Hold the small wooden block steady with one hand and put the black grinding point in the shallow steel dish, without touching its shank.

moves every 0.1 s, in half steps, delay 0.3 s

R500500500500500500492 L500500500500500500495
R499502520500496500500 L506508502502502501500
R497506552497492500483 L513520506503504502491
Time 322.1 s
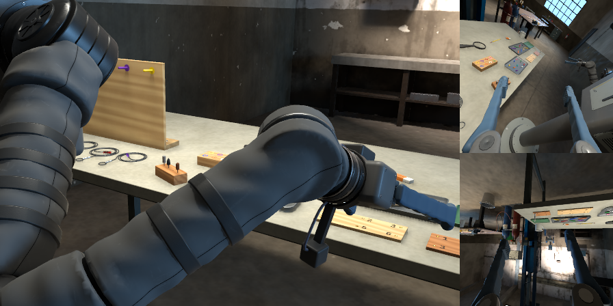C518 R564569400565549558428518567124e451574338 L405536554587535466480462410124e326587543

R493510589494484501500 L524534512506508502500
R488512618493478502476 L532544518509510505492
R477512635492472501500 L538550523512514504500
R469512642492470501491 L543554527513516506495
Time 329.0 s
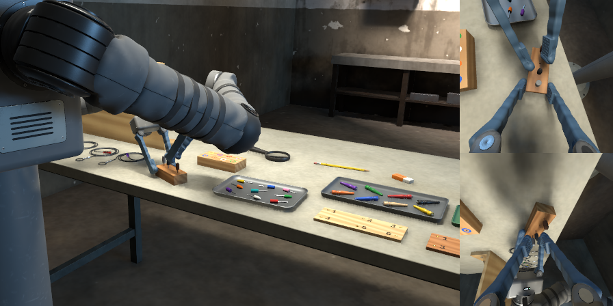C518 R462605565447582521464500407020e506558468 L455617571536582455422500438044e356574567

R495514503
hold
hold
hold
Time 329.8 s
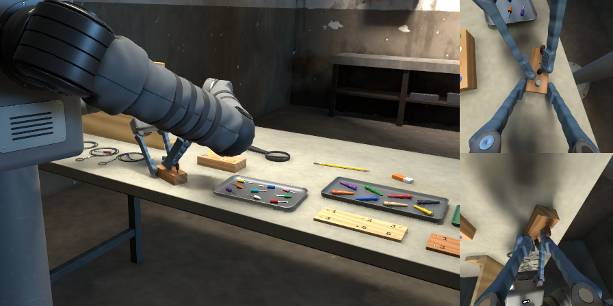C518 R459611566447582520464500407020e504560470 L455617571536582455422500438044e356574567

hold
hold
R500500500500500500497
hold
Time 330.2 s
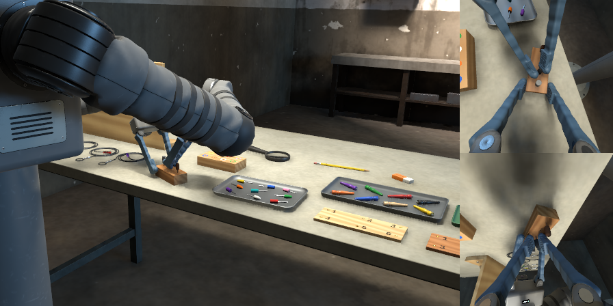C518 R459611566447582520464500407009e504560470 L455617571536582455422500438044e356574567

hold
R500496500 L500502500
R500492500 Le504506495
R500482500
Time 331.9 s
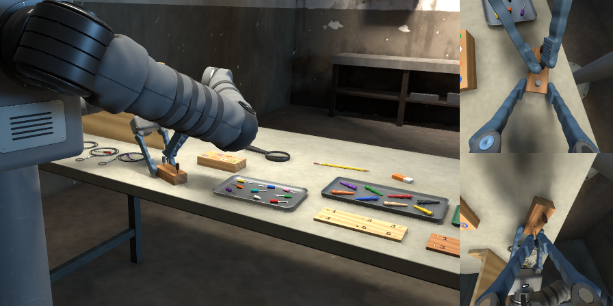C518 R459603565447582520464500407008e505557470 L455617571536582455422500438044e356574566

R623478439514448434500e564420462
R627488437514446434500e561430452
R630496437513446436500e559440442
R630504437513448436500
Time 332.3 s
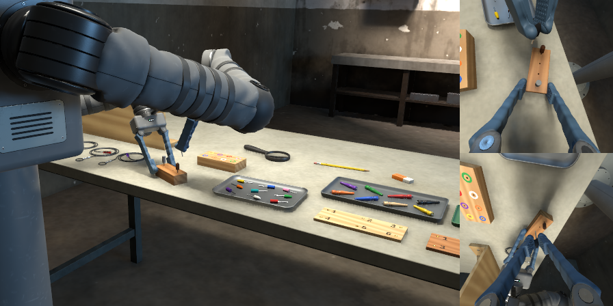C518 R469597561461591517481511402008e514545468 L455617571536582455422500438044e356574566

R628510439513448436500
R628518439513450436500
R625524439511450438500
R620534442511452438500e541490410
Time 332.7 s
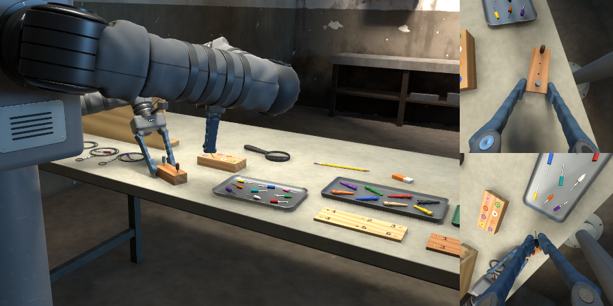C518 R492595549495598519521520404008e524535459 L455617571536582455422500438044e356574566

R612540446512452440500
R595550455510458449500
R574554465508466458500
R550556476507478472500
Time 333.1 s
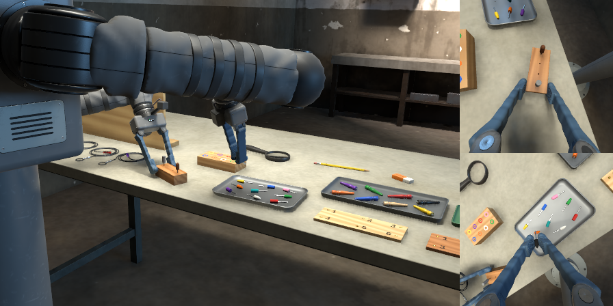C518 R513598540523593529552513416008e532530445 L455617571536582455422500438044e356574566

R530550485504488485500e503512480
R515536491
R507518498
hold
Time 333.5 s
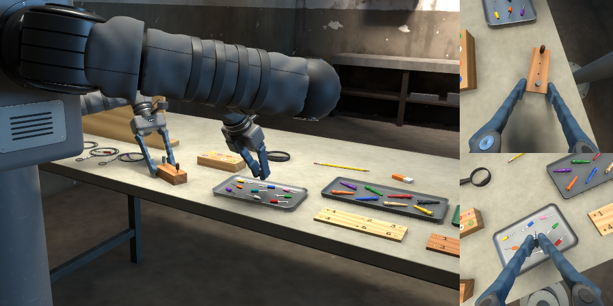C518 R525605534537584539570502428008e535533434 L455617571536582455422500438044e356574566

hold
hold
R500512500e498498509
R500524500498500499500e497496513
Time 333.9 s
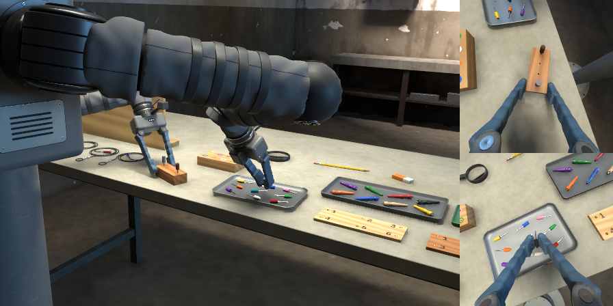C518 R528611532539582542572500431008e535534432 L455617571536582455422500438044e356574566

R500532500e498494516
R497530500e496496515
R498524499e497496510
R500518500e498498509
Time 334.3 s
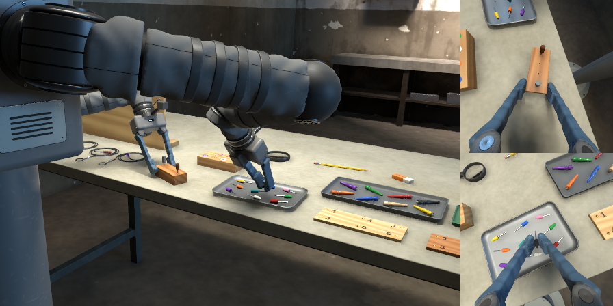C518 R528613532540582541572500431008e535533433 L455617571536582455422500438044e356574566

hold
hold
hold
hold
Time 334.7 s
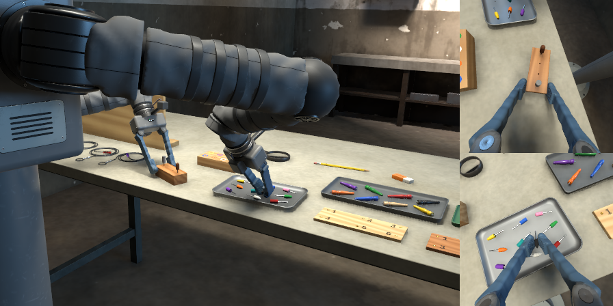C518 R528617532540582541572500431008e535533435 L455617571536582455422500438044e356574566

R500502500
hold
R500504500
hold
hold
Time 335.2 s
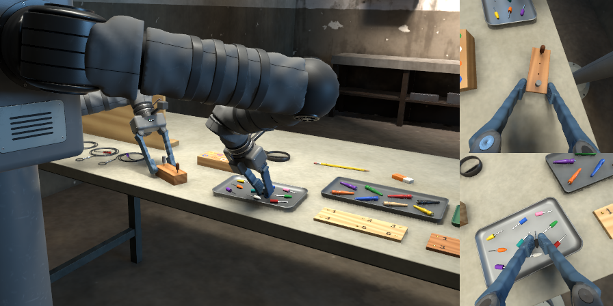C518 R528617532540582541572500431008e535533435 L455617571536582455422500438044e356574566

hold
R500502500500500500510 L500502500500500500527
hold
hold
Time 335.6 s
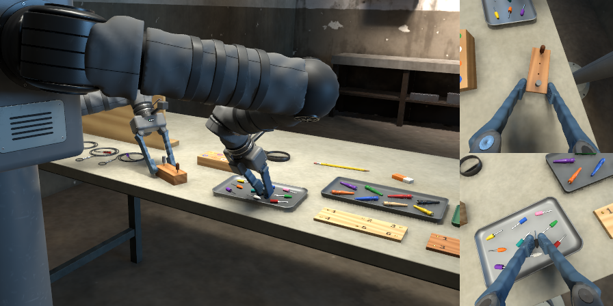C518 R528618532540582541572500431008e535533435 L455617571536582455422500438044e356574566

hold
hold
hold
R500496500 L499496502
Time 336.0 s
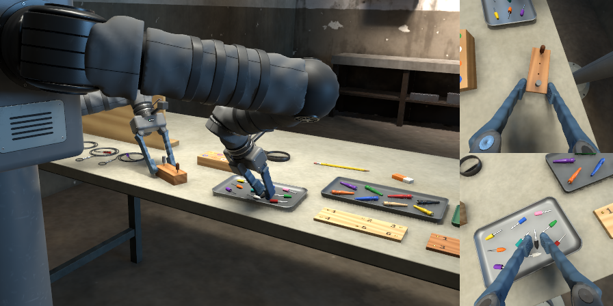C518 R528618532540582541572500431018e535533435 L455617571536582455422500438044e356574566

R495480496 L494480508
R490458490 L488460516
R481430479 L479432527
R471412469500502500540 L473412534
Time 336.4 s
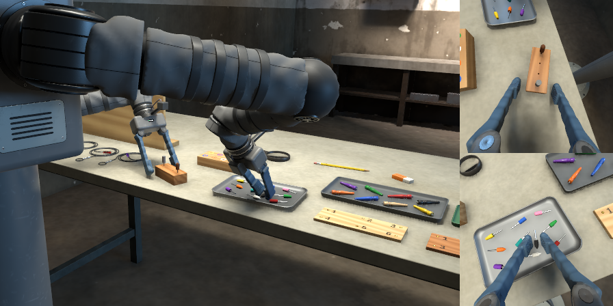C518 R528618532540582541572500431018e535533435 L455617571536582455422500438071e356574566

R465406464500502500540 L471404536
R463414463500500500540 L471408536e488454528
R468428467500500500540 L476424530
R476442473499500502535 L481440523
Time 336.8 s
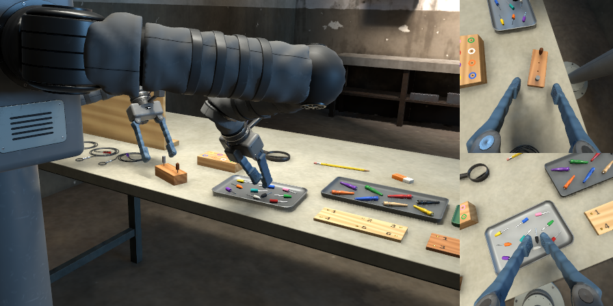C518 R525609529540582541572500431018e536527433 L452609574536582455422500438071e354570569

R484462482 L489462514
L494480508
hold
hold
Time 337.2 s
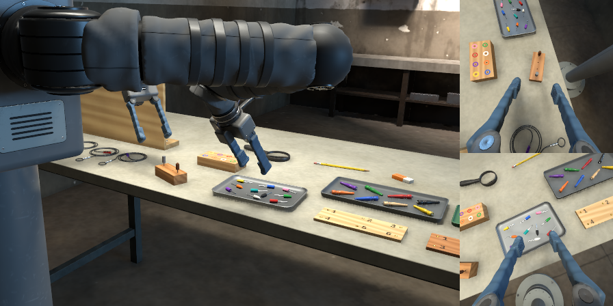C518 R520596524540582542572500431058e538519430 L448595580536582455422500438071e352563573

hold
hold
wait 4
R500498500
hold
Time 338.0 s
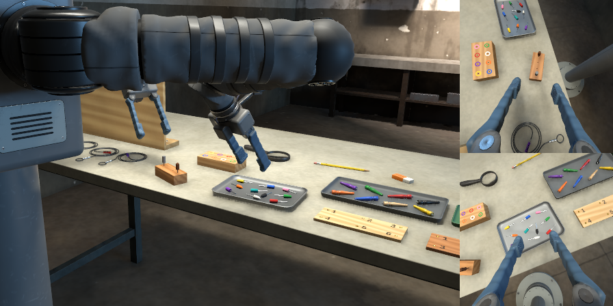C518 R519593523540582541572500430060e538517429 L447593581536582455422500438071e351561574

hold
hold
hold
hold
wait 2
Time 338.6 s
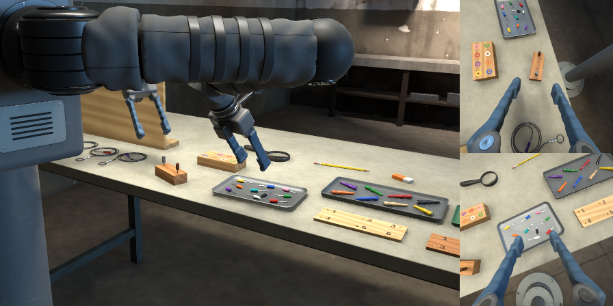C518 R519593523540582541572500430060e538517429 L447593581536582455422500438071e351561574

hold
hold
hold
hold
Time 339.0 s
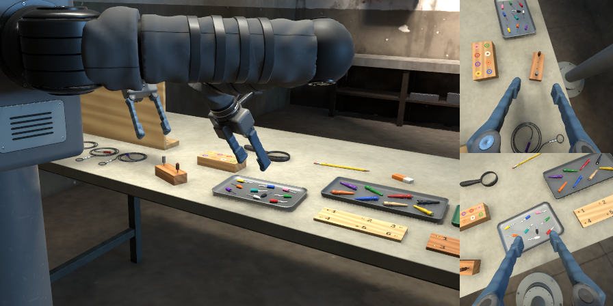C518 R519593523540582541572500430060e538517429 L447593581536582455422500438071e351561574

done
